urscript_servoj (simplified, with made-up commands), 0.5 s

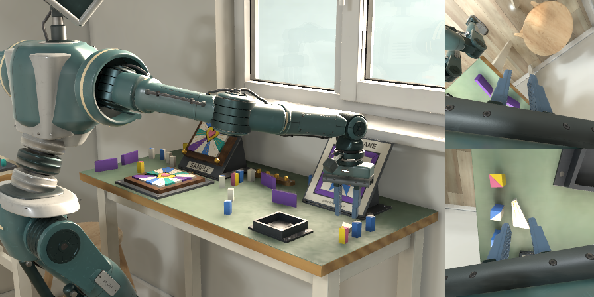R joints 67 76 -76 61 -91 80 -35, 416 -621 49, -1 0 -100, -35 94 0, 30. L joints 87 99 -84 130 -87 92 -21, 289 398 155, 0 -1 -100, 80 60 -1, 28. Torso joints 352. Base. Camera -763 -1481 572, 65 72 -25, 74 -68 -2
right: servoj([1.1627, 1.3212, -1.3339, 1.0682, -1.5838, 1.3948, -0.6170])
right: rq_move(186)
left: servoj([1.5243, 1.7213, -1.4683, 2.2667, -1.5216, 1.6065, -0.3750])
left: rq_move(191)
set_torso([0.352])
set_base([0.000, 0.000, 0.0000])

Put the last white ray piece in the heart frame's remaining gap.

right: servoj([1.1440, 1.2897, -1.4077, 1.0138, -1.5412, 1.3100, -0.6429])
left: servoj([1.5214, 1.7217, -1.4719, 2.2669, -1.5253, 1.6012, -0.3754])
set_torso([0.353])
set_base([0.000, 0.000, 0.0001])
